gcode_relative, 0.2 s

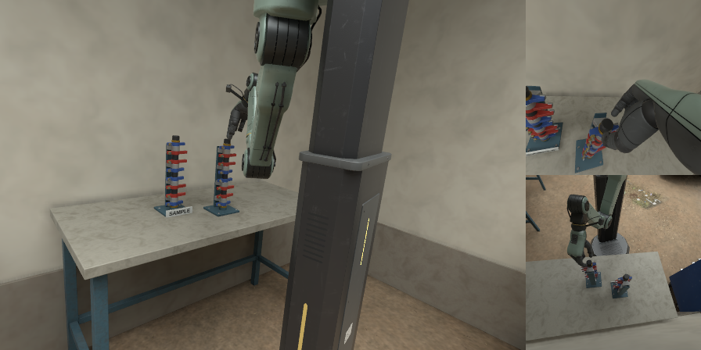R 526 -349 1090, 19 20 -96, 72 -70 0, 23, tips 19 26 149, 20 86 150, 8 52 88, -13 49 79. Base. Camera -320 626 1205, 54 -81 -21, -82 -57 9

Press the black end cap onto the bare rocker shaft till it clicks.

G91 G1 X-20.4 Y-2.3 Z0.9 A1.5 B-1.8 C-4.3 S36.6
M100 (thumb) 0.0 -5.7 0.0
M100 (index) -0.2 6.0 0.0
